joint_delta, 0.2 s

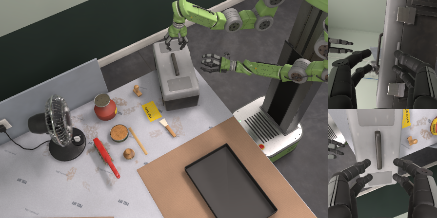R joints 17 8 80 38 75 -165 78, 556 -341 1136, 13 -4 -99, 93 -34 14, 45, tips 18 -31 147, 18 30 147, -18 30 147, -18 -30 147. L joints -65 -27 71 22 38 41 -49, 414 -267 976, 77 -64 2, -4 -8 -100, 45, tips 18 31 147, 18 -30 147, -18 -30 147, -18 30 147. Torso joints 783. Camera 1158 740 2504, -22 -48 -85, -86 50 -6

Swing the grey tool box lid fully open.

R500500501500500500500501t500500500i500500500m500500500r500500500 L503545476481477465490501t500500500i500500500m500500500r500500500
